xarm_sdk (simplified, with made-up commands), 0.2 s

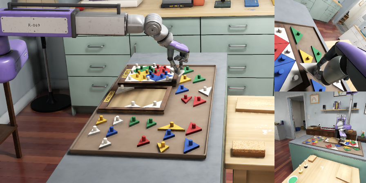R 792 -3 81, 1 0 -100, 91 41 0, 0, tips 15 38 122, 16 60 122, 7 32 73, -8 29 66, -17 31 59. Base. Camera 630 -1771 688, -1 93 -37, 100 -2 -6
arm.set_servo_cartesian([792.4, -2.6, 80.9, 179.7, 0.1, 114.3])
arm.set_gripper_position(0)
arm.move_thumb(15.4, 38.0, 121.7)
arm.move_index(16.4, 60.3, 122.0)
arm.move_middle(6.6, 32.4, 73.2)
arm.move_ring(-7.6, 29.5, 66.0)
arm.move_little(-17.0, 31.1, 58.5)
base.move(0.0, 0.0, 0.0)

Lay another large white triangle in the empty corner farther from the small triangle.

arm.set_servo_cartesian([750.0, -48.8, 79.9, 179.8, 0.1, 122.8])
arm.move_thumb(16.1, 45.4, 119.6)
arm.move_index(17.1, 54.8, 121.1)
arm.move_middle(6.6, 32.4, 73.0)
arm.move_ring(-7.8, 29.8, 64.8)
arm.move_little(-15.7, 31.2, 59.8)
base.move(0.0, 0.1, 0.0)
